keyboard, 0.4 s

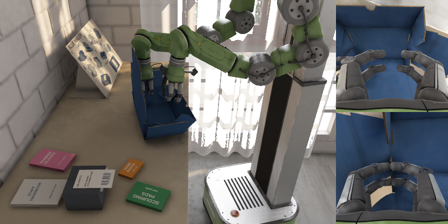R -111 689 1197, 0 100 0, 23 0 -97, 0, tips 18 -10 129, 18 5 129, -18 6 125, -18 -6 125. L -5 625 1050, -20 98 -5, 22 0 -97, 29, tips 18 25 131, 18 -20 131, -18 -21 131, -18 19 131. Base. Camera 754, -1 55 84, 100 2 0

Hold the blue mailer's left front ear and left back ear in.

R> thumb 0 13 -8 index 0 -17 -13 middle 0 -14 -11 ring 0 15 -11 L> d45 r2 s29 k2 j9 x15 thumb 0 -6 0 index 0 6 0 middle 0 6 0 ring 0 -7 0
